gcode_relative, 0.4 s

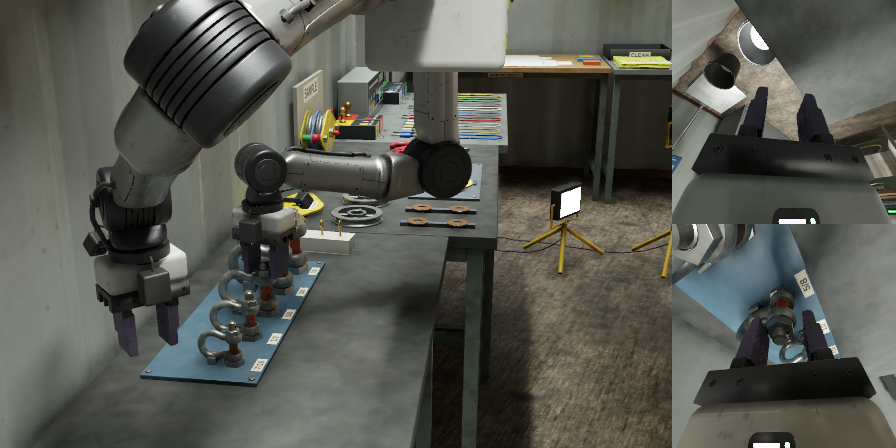R 293 -73 94, -1 0 -100, -94 34 0, 43. L 316 367 170, -1 0 -100, -72 -70 1, 38. Base. Camera -77 1221 597, 18 -94 -31, -98 -18 -2

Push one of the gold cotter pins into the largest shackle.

T1 G91 G1 X-1.3 Y-4.8 Z40.3 A-0.2 B-0.8 C29.0 S40.5
